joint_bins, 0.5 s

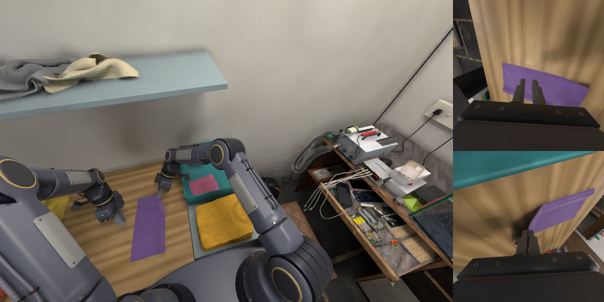R joints -18 82 10 54 11 55 -68, 507 185 845, -29 55 -78, -94 0 34, 2. L joints 7 42 -16 95 -9 58 79, 409 320 878, -32 -11 -94, 95 -1 -32, 14. Torso joints 558. Base. Camera 51 -20 1572, 65 -19 -73, -28 -96 0

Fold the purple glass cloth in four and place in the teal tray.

139 117 140 155 135 103 114 0 136 161 135 59 143 177 124 44 128 128 128 128
